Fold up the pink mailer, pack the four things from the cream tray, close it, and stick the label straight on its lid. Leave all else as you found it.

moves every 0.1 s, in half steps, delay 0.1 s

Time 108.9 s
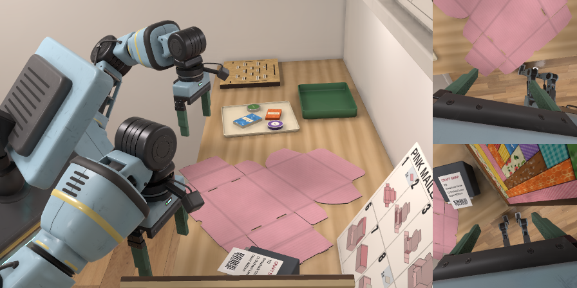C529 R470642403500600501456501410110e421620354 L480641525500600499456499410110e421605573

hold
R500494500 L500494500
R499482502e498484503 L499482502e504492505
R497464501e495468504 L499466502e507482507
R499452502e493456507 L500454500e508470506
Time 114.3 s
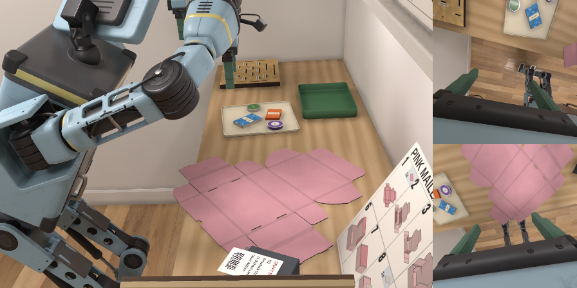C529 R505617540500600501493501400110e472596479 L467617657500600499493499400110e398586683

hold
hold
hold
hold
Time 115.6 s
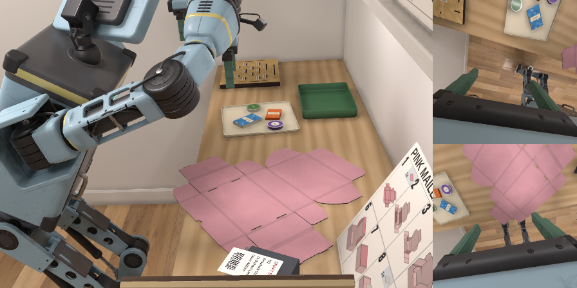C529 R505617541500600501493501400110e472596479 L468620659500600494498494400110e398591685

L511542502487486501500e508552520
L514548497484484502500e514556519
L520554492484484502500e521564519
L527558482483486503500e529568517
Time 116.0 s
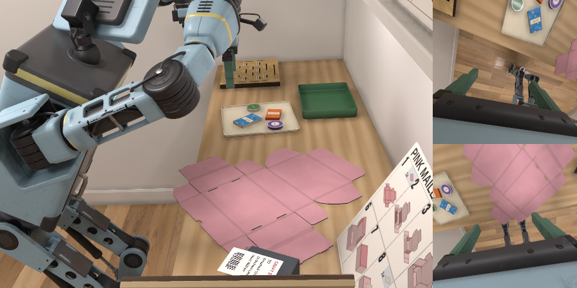C529 R505617541500600501493501400110e472596479 L471631658500599484510484402110e401603689

L531560470485486504500e540566512
L536560459485488504500e549570509
L539558449487490506500e557564504
L542552437490494508500e568558495
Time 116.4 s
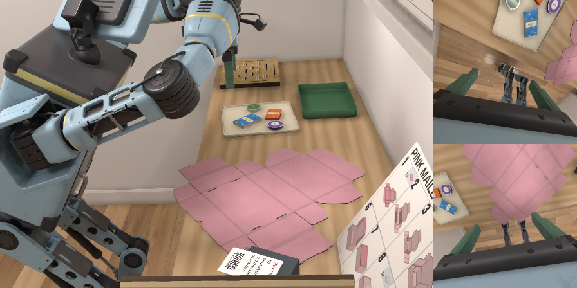C529 R505617541500600501493501400110e472596479 L478643650498596473519474406110e411617691

L544548426492496509500e579552490
L543542416496498507500e584542481
L542534411499500504500e583528476
L537526407504502505500e588516469
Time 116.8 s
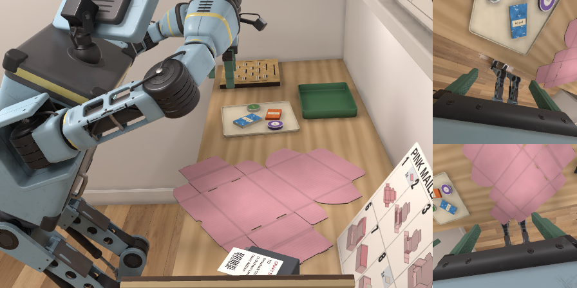C529 R505617541500600501493501400110e472596479 L487653632493595470522472407110e429627687

L532520408508502503500e586506464
L528516411512502501500e580496462
L524510417513502499500e576486457
L519506424514502497500e570480455
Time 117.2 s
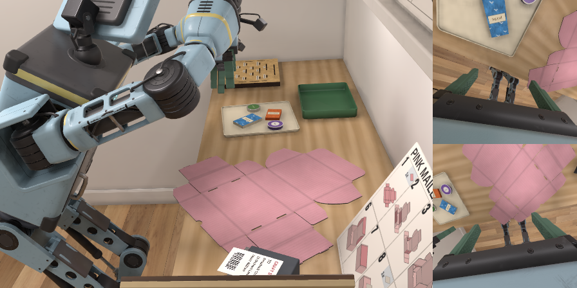C529 R505617541500600501493501400110e472596479 L494656612491597478521480404110e447626679

L516504432515502496500e563474455
L513504441516502494500e551466459
L509502451516502494500e541464463
L508500459514500493500e536466464
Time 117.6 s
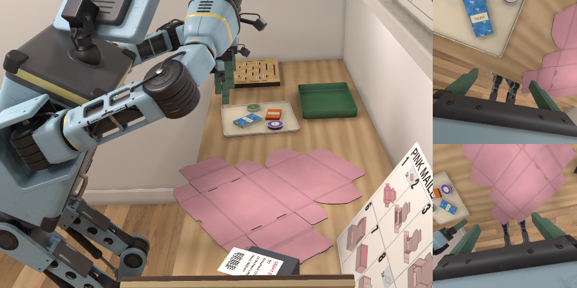C529 R505617541500600501493501400110e472595479 L496657599495599490519491402110e459619669

L507502468514500493500e531474468
L504500476512500493500e523476477
L503498485508500496500
L501498491504500498500
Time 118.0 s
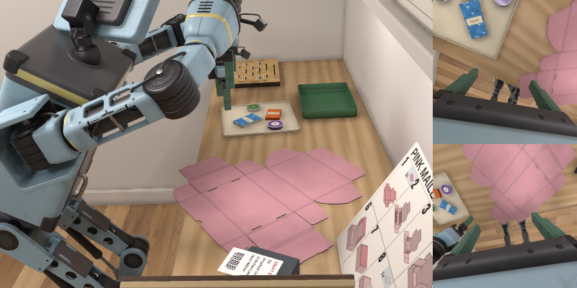C529 R505618541499600501493501400110e472596479 L497657594499600498519499402110e463615665

L501498496503500499500
L501502498
hold
hold
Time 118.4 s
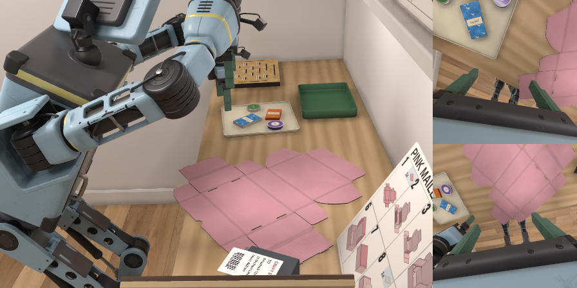C529 R505617541500600501493501400110e472596479 L497657593500600500519500402110e465614663

hold
R508522477500496500489e500500471 L499506483500496500489
R520546451500492500476e495498439 L498514463500492500475
R527560434500490500500e489496426 L498520448500490500500
R527564429500490500477e484492427 L497522443500488500482
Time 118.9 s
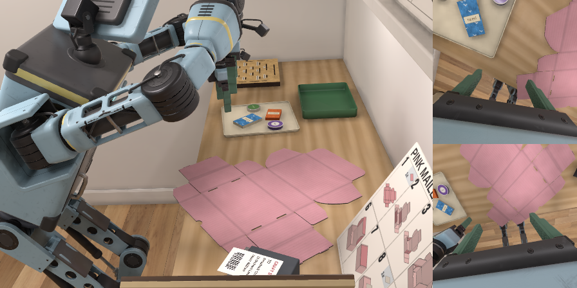C529 R507624534500600501497501400088e471596469 L497659588500600500523500403085e468614658

R527564429500490500500e482492433 L495522442498488499500
R527564429500488500486e488508442 L496522440498488499483
R527564429500488500500 L496524440500488500500
R530566429500490500486 L498524438500488500483
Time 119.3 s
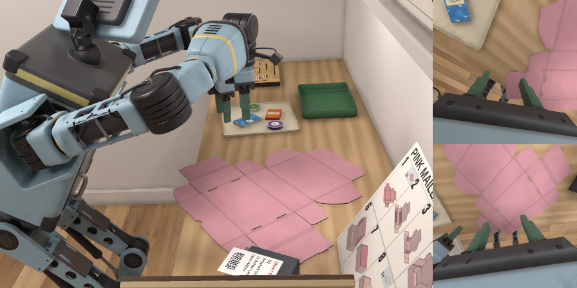C529 R513638519500600500506500400058e468598456 L496664575500600500531500405054e475616649

R530566429500490500500 L498524438501488498500
R527566429500488500486 L496524440501486498484
R527566429500488500500 L495524439498486499500
R529564431500490500486 L496526440498488499486e519504450
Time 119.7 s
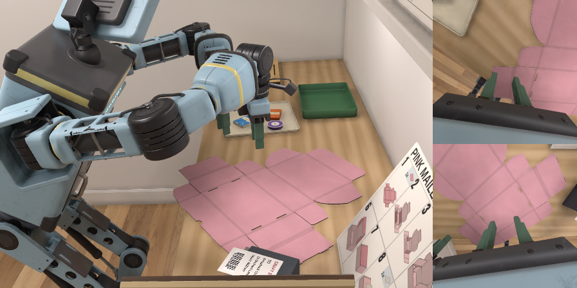C529 R519652503500600501514501401031e467607446 L495669562500600500541500409025e480618637

R529564431498490499500 L496532445500490500500
R529566431498490499490 L498534448500490500495
R527572434500490500500 L499542454500490500500
R525576440500490500494 L499546461498492499495
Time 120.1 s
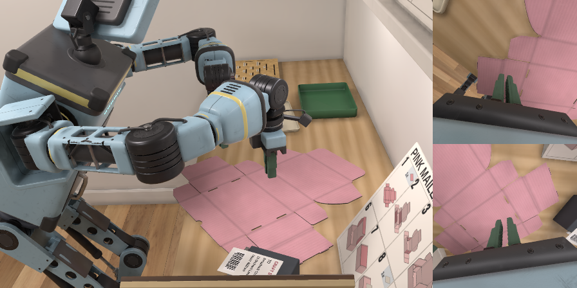C529 R525667488500600500522500402006e465615440 L494676550500600500548500412004e484621626

R520578451500492500500e494532487 L498546474498494499500
R513578466498494499500 L499544487
R508568481 L499540494
R503558492 L501532498
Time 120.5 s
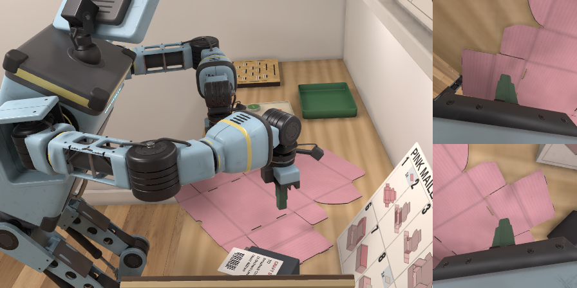C529 R529684479500600500527500404000e464622438 L494686545500600500551500414000e484626623

R501532498 L500518500
L500506500
hold
hold
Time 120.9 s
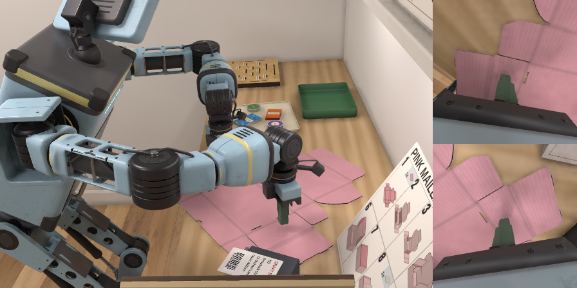C529 R529689478500600499527499404000e464624438 L494689545500600500551499414000e484628622

hold
R499514497 L497510491
R500528493 L492520483
R498528492 L493522486
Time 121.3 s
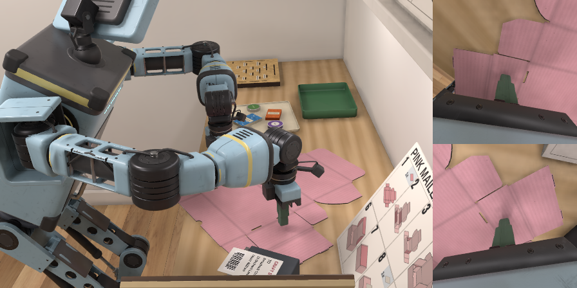C529 R529692478500600499527499404000e464625438 L493691543500600500551499414000e484629621

R499518497 L496518495
hold
hold
hold
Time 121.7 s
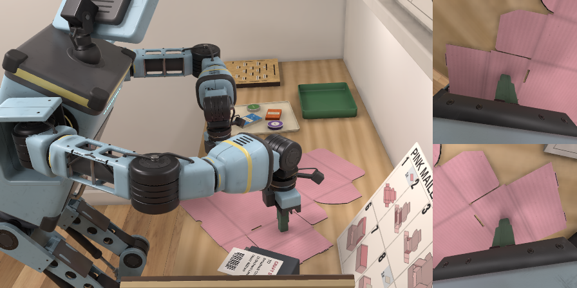C529 R529694477500600499527499404000e464626438 L493693542501600499551499414000e484630620

R500506500
R501506503 L501506503
R498508506502502501500 L506506509502502501500
R495508511502506501500 L511506519502506501500
R489508517500514500500 L525506535500514500500e497490527
R481508521500522500500 L537506546500522500500e494492539
R472508525502530501500 L550506552503530499500e493496536
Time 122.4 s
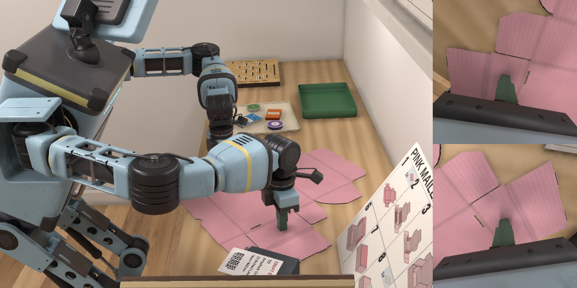C529 R527694479501600500520499402000e464626437 L496693547500600499544499410000e484629625

R466508523502534501500 L554506552503534499500e492498533
R461508522499536502500 L557506547500536500500e493498529
R459508518499538502500 L558506543500536500500
R456508519502538501500 L557504533501536498500
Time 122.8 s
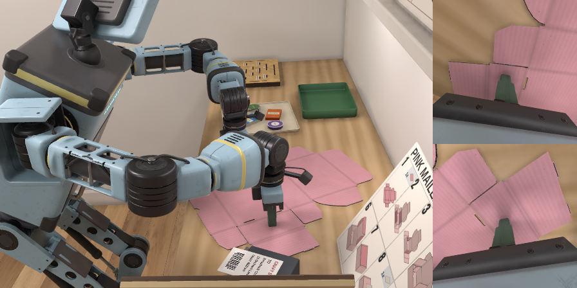C529 R521694484501600500494500400000e462626435 L507693557500600499521499402000e482628631

R459508518502536501500 L554504526501536498500
R463508516499530502500e494496491 L545504515501530498500
R470506513499522502500e496494495 L534502510500522500500
R483496508500512500500 L520492506501514498500
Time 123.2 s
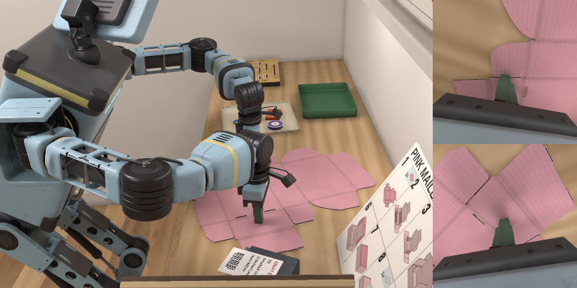C529 R513694487501600500471500404000e460625432 L517693562500600500497500400000e482628631

R497486501501502503500 L512480503
R528478483500488500500 L527476513
R558480466500476500500 L552480530
R579488454500470500500 L570488539
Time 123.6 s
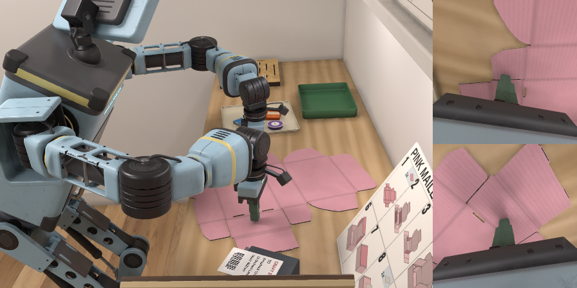C529 R515691485500600500473500404000e461624433 L523690564501600500493500400000e482626631

R581494450500470500500 L572494540
R569502454500478500500 L562502536
R553508463500488500500 L549510528e502500487
R530508479 L526508515
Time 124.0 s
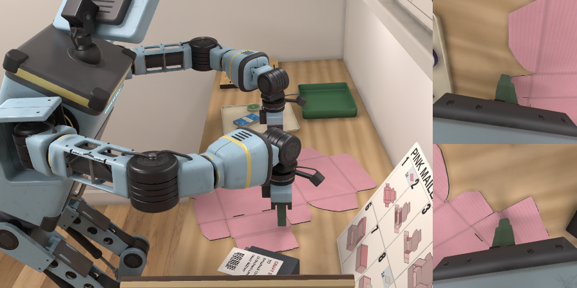C529 R531691475499600500491500400000e465625439 L537689572500600500493500400000e483627628

L509502504
hold
hold
hold
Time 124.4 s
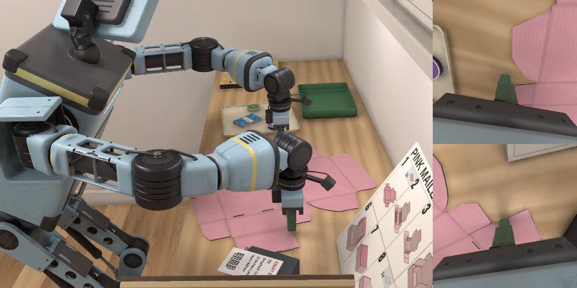C529 R533691474500600500492500400000e465626440 L539690573500600500493500400000e483627628

hold
R486500517 L476500479
R471500533 L452500456
R461500541 L440498446
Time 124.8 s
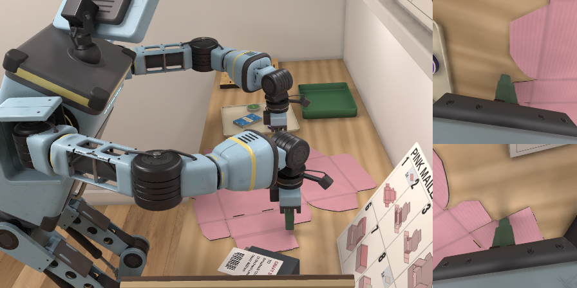C529 R530691477500600500492500400000e464625439 L534690569501600500493500400000e483627628

R463502538 L443500448
R479506524 L464506467
R493512510 L486512488
R499516502 L498516499
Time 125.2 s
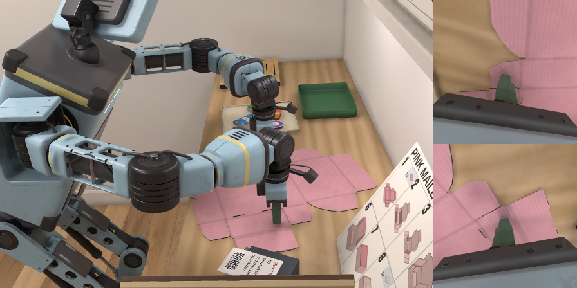C529 R525692483500600500492500400000e464626438 L526691562501600500493500400000e483627627

R500514500 L500516500
R500508500
hold
hold
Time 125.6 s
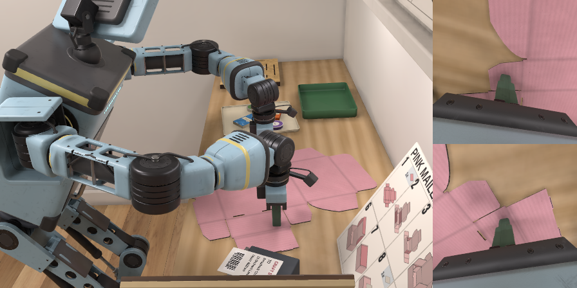C529 R525694483500600500492500400000e464627438 L526693562501600500493500400000e483628627

L502504501
L502506501
hold
hold
R500506500 L500506500e502496497
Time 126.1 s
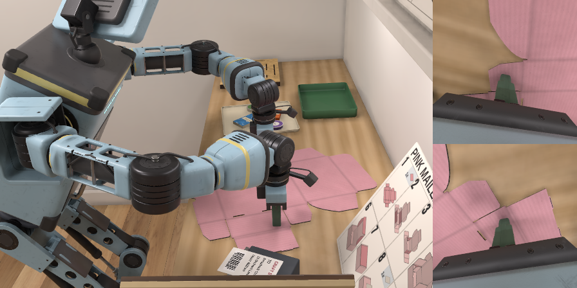C529 R525694483500600500492500400000e464627438 L526693562501600500493500400000e483629627

R500508500 L500508500
R497510501 L507508500
R496510499 L516508498
R491510499 L526508498
